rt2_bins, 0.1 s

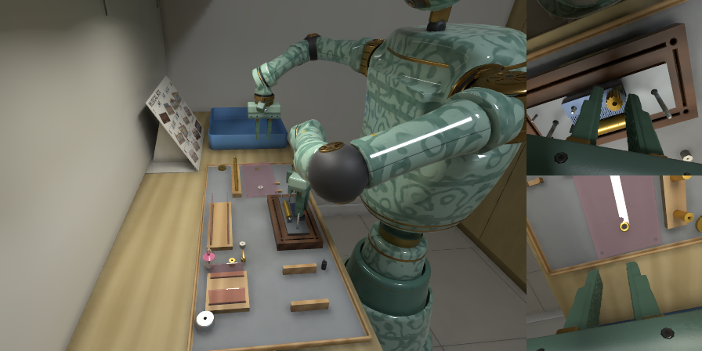R 398 -334 139, 0 0 -100, 100 -1 0, 27. L 330 22 71, -1 2 -100, 55 84 1, 24. Base. Camera 528 703 570, -11 -86 -49, -99 11 3

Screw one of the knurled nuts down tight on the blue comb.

0 128 128 128 128 128 128 193 128 128 128 129 127 172 199 128 128 128
